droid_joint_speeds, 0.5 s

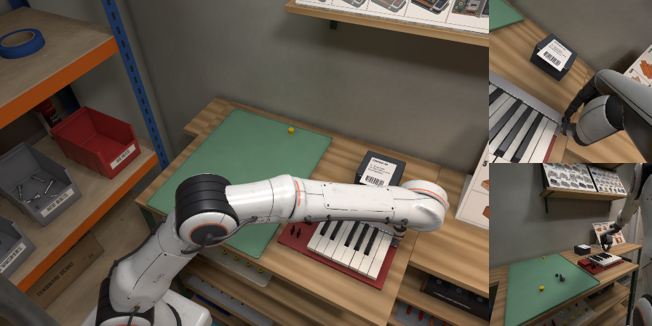R joints 53 32 78 19 58 -83, 565 -488 947, -2 -1 -100, 100 -7 -2, 2, tips 20 49 177, 23 82 179, 9 63 99, -14 58 88, -31 58 79. Torso joints 443. Base. Camera -86 -450 1801, 58 38 -71, 47 -88 -9

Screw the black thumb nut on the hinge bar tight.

[0.00, 0.00, 0.00, 0.00, 0.00, 0.00, 0.94, -0.020, -0.031, 0.007, 0.008, 0.029, 0.008, 0.000, 0.000, 0.000, 0.000, 0.000, 0.000, 0.000, 0.000, 0.000, 0.000, 0.000, 0.000, 0.000]
